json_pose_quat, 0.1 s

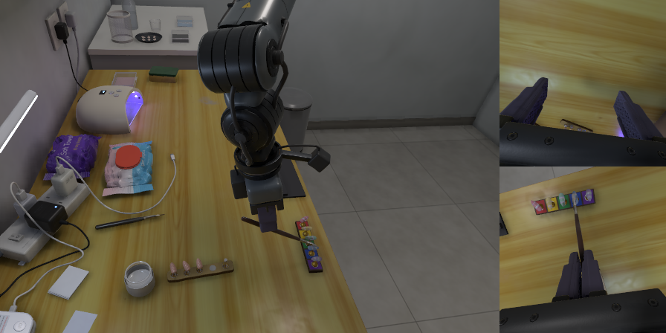R 391 -169 106, -20 1 -98, 5 100 0, 7. L 434 167 116, 12 0 -99, 0 100 0, 94. Base. Camera 512 207 540, -16 -76 -63, -99 16 7
{"right": {"position": [0.391, -0.169, 0.106], "rotation": [0.098, -0.022, -0.995, -0.003], "gripper": 0.007}, "left": {"position": [0.434, 0.167, 0.116], "rotation": [0.060, 0.000, 0.998, 0.001], "gripper": 0.094}, "base": [0.000, 0.000, 0.000]}

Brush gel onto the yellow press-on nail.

{"right": {"position": [0.388, -0.169, 0.105]}}
